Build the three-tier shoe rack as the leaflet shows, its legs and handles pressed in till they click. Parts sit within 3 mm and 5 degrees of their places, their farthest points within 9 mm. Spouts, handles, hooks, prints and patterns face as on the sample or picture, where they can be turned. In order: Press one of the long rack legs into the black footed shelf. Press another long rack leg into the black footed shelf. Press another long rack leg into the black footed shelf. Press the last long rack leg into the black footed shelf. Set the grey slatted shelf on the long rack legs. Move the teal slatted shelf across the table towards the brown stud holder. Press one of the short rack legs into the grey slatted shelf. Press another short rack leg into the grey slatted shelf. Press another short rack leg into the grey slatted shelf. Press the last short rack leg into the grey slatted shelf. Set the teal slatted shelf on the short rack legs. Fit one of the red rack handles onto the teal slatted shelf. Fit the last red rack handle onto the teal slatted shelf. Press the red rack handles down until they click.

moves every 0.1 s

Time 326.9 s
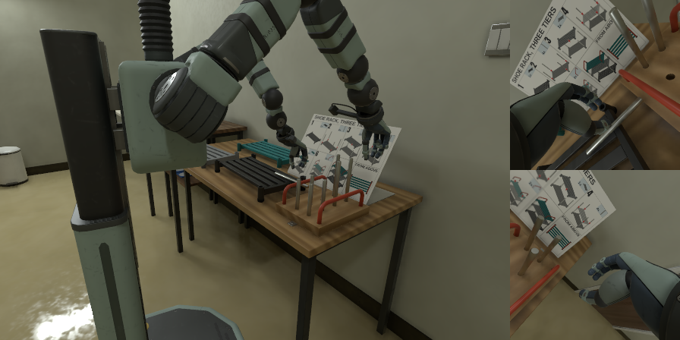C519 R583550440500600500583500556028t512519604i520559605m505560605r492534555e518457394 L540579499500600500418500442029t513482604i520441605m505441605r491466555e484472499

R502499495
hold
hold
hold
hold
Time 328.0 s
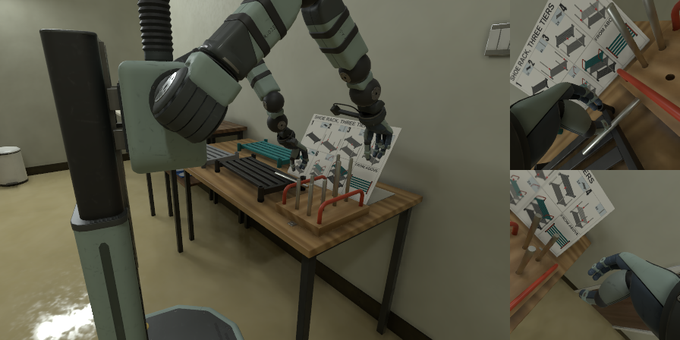C519 R583550440500600500583500556028t512519604i520559605m505560605r492534555e518457393 L540581499500600500419500442029t513482604i520441605m505441605r491466555e486475498

L504520504
L504521504
L502518503
L500514501
L499508500500499500500
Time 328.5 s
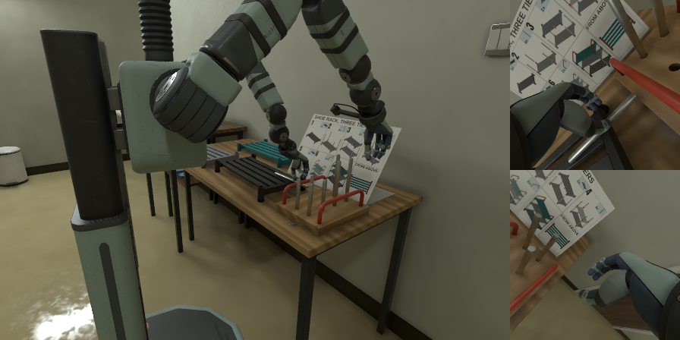C519 R584550440500600500583500556028t512519604i520559605m505560605r492534555e518457393 L542592501500600500419500442029t513482604i520441605m505441605r491466555e490483499

hold
L499500500500500500500
hold
L499499500
hold
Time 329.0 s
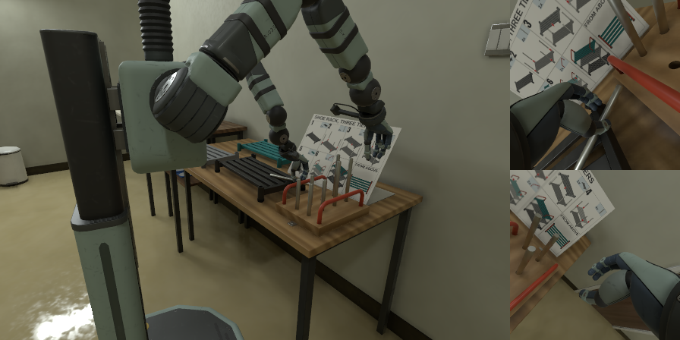C519 R584550440500600500583500556028t512519604i520559605m505560605r492534555e518457393 L542593501500600500419500441029t513482604i520441605m505441605r491466555e490484499

hold
L500499499
L500499498
hold
hold
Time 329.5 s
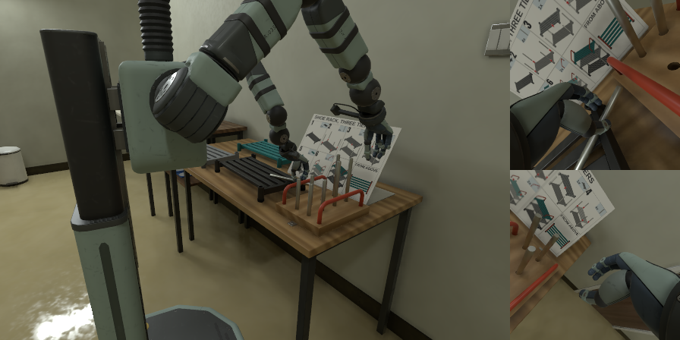C519 R584550440500600500583500556028t512519604i520559605m505560605r492534555e518457393 L542592500500600500419500441029t513482604i520441605m505441605r491466555e490484499

hold
L499500500
L499503500
L499505500
L499505500
L499505500
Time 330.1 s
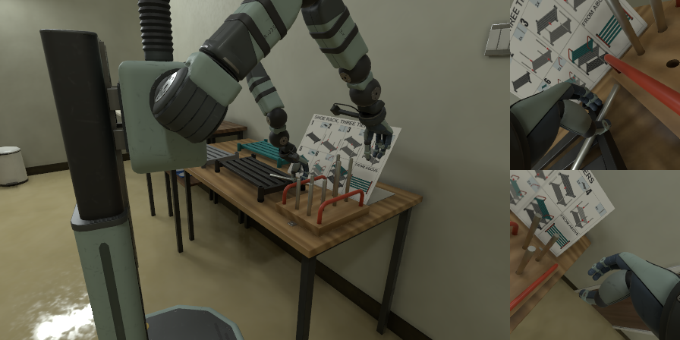C519 R584550440500600500583500556028t512519604i520559605m505560605r492534555e518457393 L542594500500600500419500441028t513482604i520441605m505441605r491466555e491485499

L499506500
L499498500
Lm500499501
hold
hold
hold
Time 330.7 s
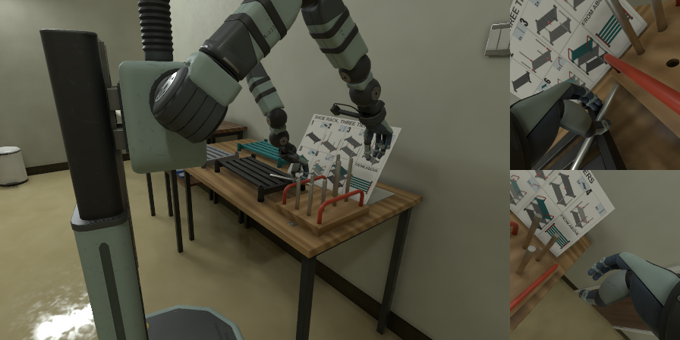C519 R584550440500600500583500556028t512519604i520559605m505560605r492534555e518458393 L542594500500600500419500441029t513482604i520441605m506440606r491466555e491485498

hold
L499500500t500498500i500502500m500504499
Lt500496500i500504500m500506499
L499500500i500504500
Lt500496500i500504500m500505500
Li500504500m500504500
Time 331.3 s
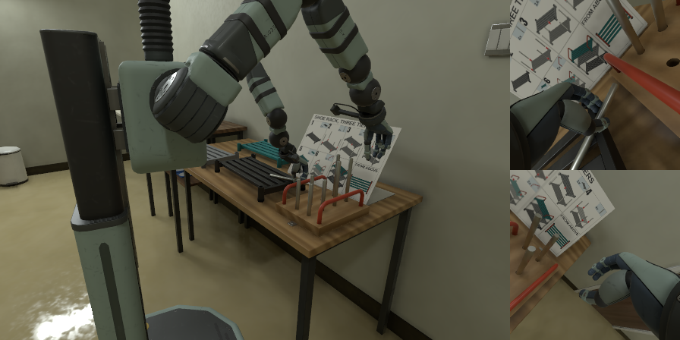C519 R584550440500600500583500556028t512519604i520559605m505560605r492534555e518457393 L542595500500600500419500441019t513477604i520445605m506447605r491466555e491486499

Lt499497500i500505500m500504500
Lt499497500i500505500m500504500
Lt500496500i500505500m500504500
Lt500501500i500505500m500504500
Li500499500m500505500
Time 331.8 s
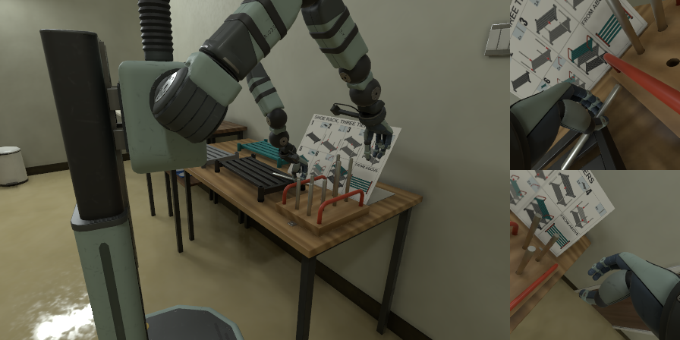C519 R584550440500600500583500556028t512519604i520559605m505560605r492534555e518457393 L542595500500600500419500441011t512476604i520451606m506453605r491466555e491486499

Lm500505500
Li500498500m500505500
Lt500496499i500504499m500500499
Lt501491498i499507498m499501498r500500498
Lt501488497i499507498m499502498
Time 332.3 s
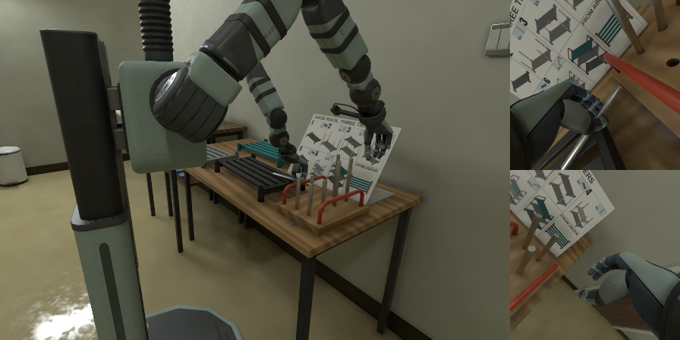C519 R584550440500600500583500556028t512519604i520559605m505560605r492534555e518457393 L542595500500600500419500441009t513475604i520453605m505455605r491466554e491486499

Lt501490498m499504498r500500497
R498499500t500498500i500503500m500502500 L499498500t501492498
R495498502502499500500t500495500i500506500m500506500 L499488500r500500498
R490496505504498501500t501492500i500508500m500508500 L499477500r500500498
R486494507506497502500 L499470497498500498500r500500498
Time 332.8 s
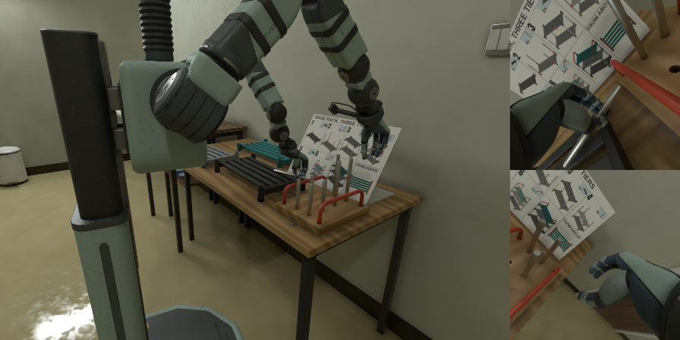C519 R581549441499600504582499558040t512514604i520565605m505566605r492534555e518457392 L542588500500600499419500441008t513474604i520453605m505455605r491466551e489482499

R484493508507496502500m500503500 L498467494495501497500
R481493510509495502500 L498473493491502495500t500492498r500500498
R480493512510495502500 L498481492487503493500
R479493513510494502500 L498485490485504492500
R478492513510494503500 L497486489485504491500r500499498
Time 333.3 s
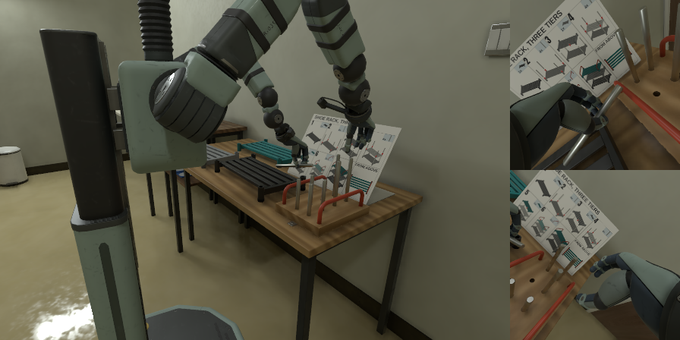C519 R571546448494598520576491565044t513511604i520567605m505568605r492534555e518455386 L542577495511597479416498445008t512474604i520453605m505455605r492466549e478473508

R477492512510494503500 L497486488485503491500
R477492512511494503500 L498486488485503491500
R478492512511495502500 L498486488485504491500
R479493512510495503500 L498486488485504491500r500499499
R479493512510494503500 L498486488485504491500
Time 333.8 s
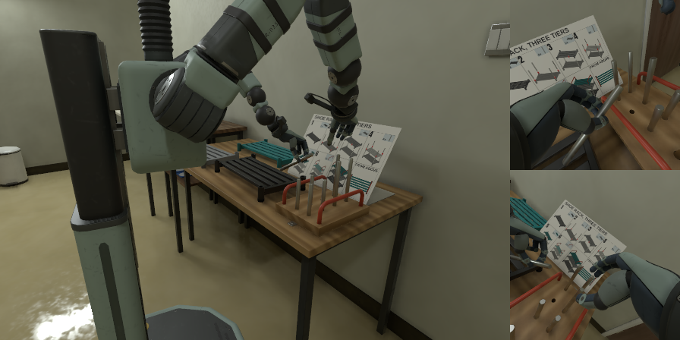C519 R559542455486592537569482570044t513511604i520567605m505568605r492534555e519455379 L542569488524584452413498451008t512474604i520453605m505455605r491465547e467476522

R480493512510494502500 L498487487484504491500
R481494510509495502500 L498487488485503492500
R483494509508496502500 L498487489486503492500
R485495508507496502500 L498489489488503492500
R487496507506497502500 L498490490489503493500
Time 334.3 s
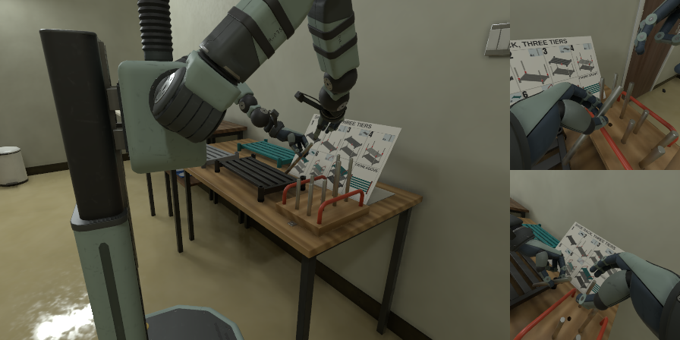C519 R550539461479585549564474572044t513511604i520567605m505568605r492534555e522457376 L541563481532565432410499457008t512474604i520453605m505455605r491464547e459484531

R489496505505497502500 L499492492491503495500
R490496504504497501500 L499494494493502496500
R494498502 L499496496496501497500
R497499500501500500500 L499498498498500499500
hold
